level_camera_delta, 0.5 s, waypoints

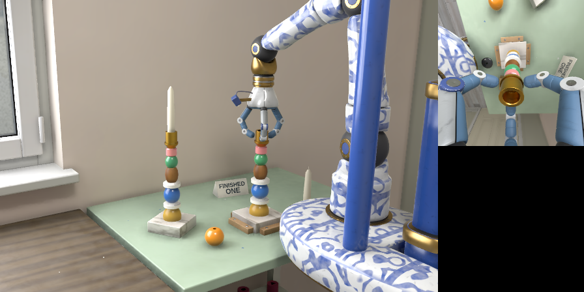R 125 355 1425, 0 100 -4, -2 4 100, 45, tips 0 -30 133, 26 15 132, -27 15 133. Base. Camera 613, 0 26 97, 100 -1 0

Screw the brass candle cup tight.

R500500500500497501491t500503500i496497500m505497500 B500500500
